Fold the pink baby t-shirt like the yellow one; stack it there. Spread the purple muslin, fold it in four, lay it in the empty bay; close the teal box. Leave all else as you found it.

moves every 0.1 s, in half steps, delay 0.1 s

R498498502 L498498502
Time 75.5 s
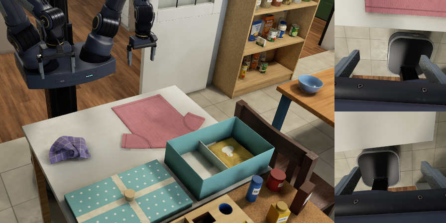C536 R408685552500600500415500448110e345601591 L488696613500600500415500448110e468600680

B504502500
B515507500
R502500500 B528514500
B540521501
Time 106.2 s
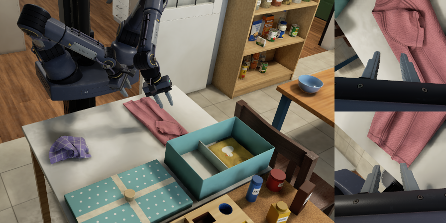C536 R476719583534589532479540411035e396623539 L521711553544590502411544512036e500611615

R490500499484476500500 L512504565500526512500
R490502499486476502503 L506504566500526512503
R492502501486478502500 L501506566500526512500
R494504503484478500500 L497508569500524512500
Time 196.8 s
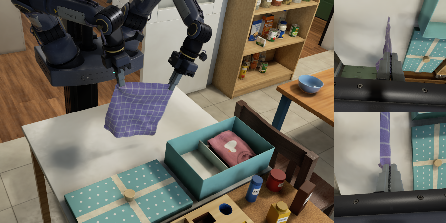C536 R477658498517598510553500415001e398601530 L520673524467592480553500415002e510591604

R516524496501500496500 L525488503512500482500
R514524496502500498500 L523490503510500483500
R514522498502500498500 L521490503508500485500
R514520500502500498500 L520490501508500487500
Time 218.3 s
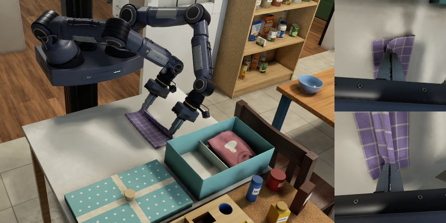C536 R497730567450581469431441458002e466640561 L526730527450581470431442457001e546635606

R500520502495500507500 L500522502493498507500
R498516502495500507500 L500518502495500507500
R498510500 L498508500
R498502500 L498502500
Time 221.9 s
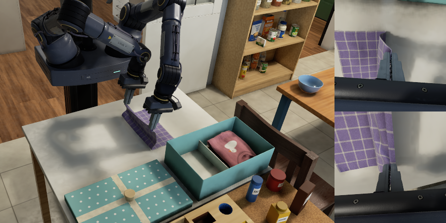C536 R476716554482598489417479448002e429613532 L503714513483598489417480449001e513612584

R483508492507502489500 L483506490507500489500
R489504495503500494500 L489504495
R496500501 Le502506498
hold
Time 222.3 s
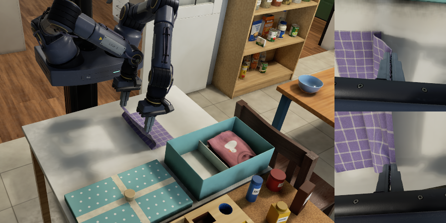C536 R474717553487599492416485448002e424613530 L501716511487599492416485448001e509614581

hold
hold
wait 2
L500498502
R505500505499500504500 L507498507497500504500
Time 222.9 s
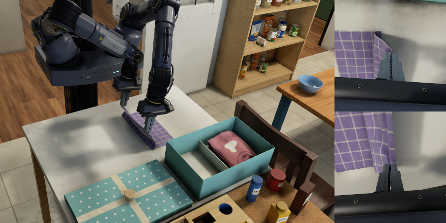C536 R474717553487599492416485448002e424613530 L501715511487599492416485448001e509614582

R513500510495500509500 L513498510493498509500
R520500516493500511500 L522500513493498511500
R520500516491500511500 L522502517493500511500
R520504516491500511500 L524502517493500511500
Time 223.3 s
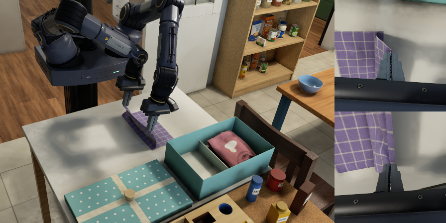C536 R477717555481597489417478449002e433615534 L505716514481597488417478448001e516614586

R522506517493500511500e545524520 L526504517493500511500
R524508517493500511500e545526520 L526508517493500511500
R524510517493500511500e545526524 L527512519493500511500
R524514517493500511500 L527514519491500511500
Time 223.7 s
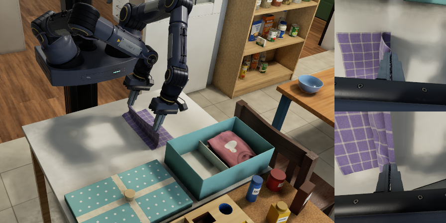C536 R482719558472595483420468450002e443620539 L510717517473595483420468450001e525616591

R524516517493500509500 L526518517491500511500
R524518517491500509500 L524520517493500511500
R522520515493500511500 L522522517493500511500
R520522516493500511500 L522522515493500511500
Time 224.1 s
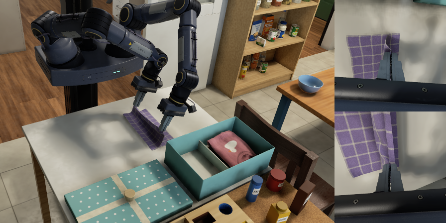C536 R488723562465591478423458452002e452626546 L517722521465591478423458452001e534621597

R520522514493498511500 L522524513493500511500
R520522514493498511500 L522524513493500511500
R518522512493500511500 L518524514491500511500
R513520510491500509500 L516520512491500511500
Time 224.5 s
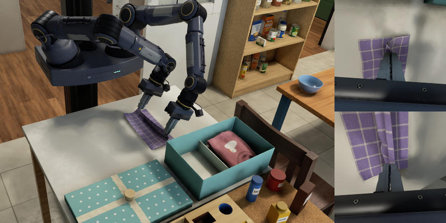C536 R493728565457586474427450454002e461634554 L522727524457586474427449454001e541629601

R511518511491500509500 L513520510493500511500
R511518511493500511500 L511518509493500511500
R511516509493500511500 L511516509493500511500
R509514507493500511500 L509514507493500511500
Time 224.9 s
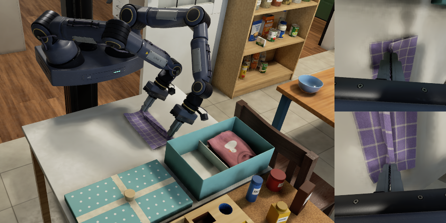C536 R496732567450581469431441457002e466641561 L525732526450581469431441457001e546637606

R505510505493500509500 L507512505493498509500
L502506504495498505500
R498500500498500502500
R498498500
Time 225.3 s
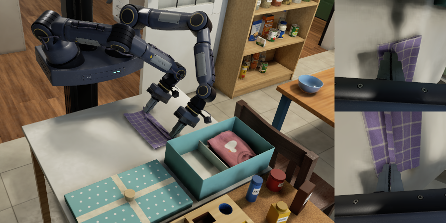C536 R498734567446577466435436459002e468645565 L527734527446577466435436459001e549640608

hold
hold
R498498502502500498500 L498498500502502498500
R500498502501502496510 L500496502504502498510
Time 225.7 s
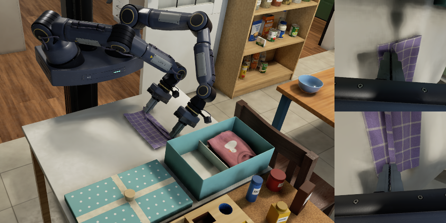C536 R498734567445577466435436459002e468645565 L527734527446577466435436459001e548640608

R500496502501502496500 L500496502503502496500
R498496502503500494512 L500496502503500494512
R502498504508500485500e486486470 L502498504508500487500
R507500505515500478500 L507500507515500478500
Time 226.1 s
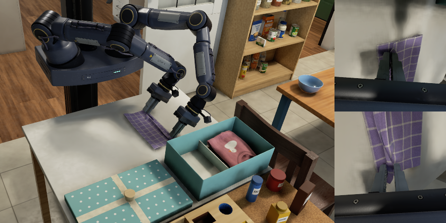C536 R498734568449580468432440458014e467642562 L527734527449580469432440458014e546637605

R511504509519500473500 L511502509517500472500
R516504512518500471500 L514504512518500469500
R520504514518500469500 L520504516518500469500
R520504516518500469500 L520502516518500471500
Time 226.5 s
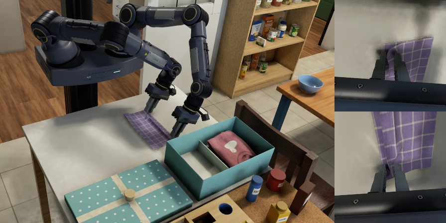C536 R502735570467592480422461452014e461637553 L530735529467592480422461452013e538627598

R520500516517500472500 L522500513517500472500
R520494516517500474504 L520496514517500474504
R518484512515500478500 L518482514515500476500
R511476509512498482505e474488471 L513474510512502480505
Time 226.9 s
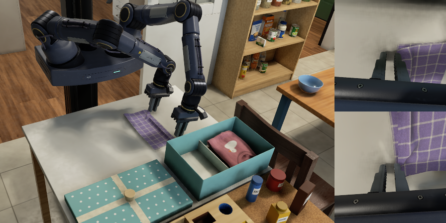C536 R507735573487599492416484448014e456633546 L535735532486599492416484448013e529621592

R505470505506492487500 L507478509505508489500
R498472498503484494500 L503488508499514496506
R493474495501480496500 L503490506498518498500
R487474492500480498500 L501490504498520500500
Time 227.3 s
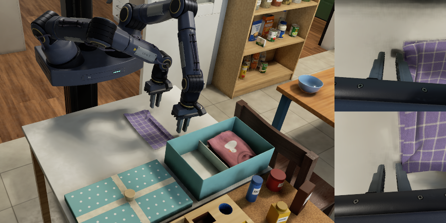C536 R508729573495600496420494441019e451630542 L538731534493600495412492454019e528618592

R484474486500480498500 L499490504498520500500
R482474482502478498503 L499490504496522501500
R477474479501476496500 L498490502496522501500
R477476475499478496500 L498490502498522500503
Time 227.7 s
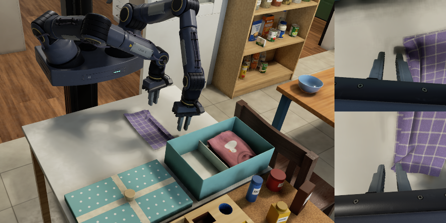C536 R505723570498600496430496429019e445625538 L538729535492600494405491469019e530617594

R474478471499476496500e462490471 L498490502498522498500
R472480467502476498500 L498490502496522499500
R473482461502476498500 L498490502496522501500
R472484457501476496500 L498490500496524501505
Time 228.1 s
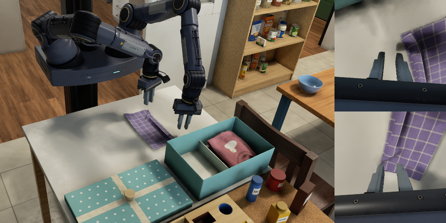C536 R499719563501600496444498417022e436622532 L538727535491599494402491486019e531617597

R474488453499476496500 L496492499496524501500
R475490451500476498503 L496492499496522499500
R479494448502474498500 L496492497496524499500
R483496446501474496504e456514469 L496494497496524501500
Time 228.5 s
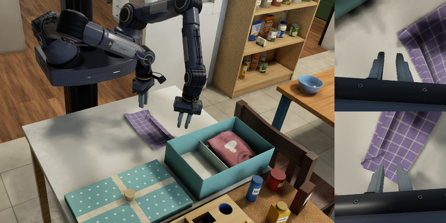C536 R494717552505600497461499408022e426621526 L538726534490599492401491504024e533617598

R487498445501476496500e460518473 L494496497498524500500
R491500443499476496500e465518476 L494494497496524499500
R497502442499474496500 L493494495496524499500
R501504443499474496500 L493496493496524501503
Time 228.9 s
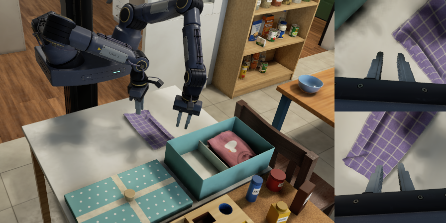C536 R492716540508600499479501402026e418625521 L537725533489599492403491522024e534617599

R505506447501474496500 L493498493496524501500
R511506448501474496503 L493498493496524501504
R516508450499474496500 L493498493496524501500
R518510455499476496504 L493500493498522498503
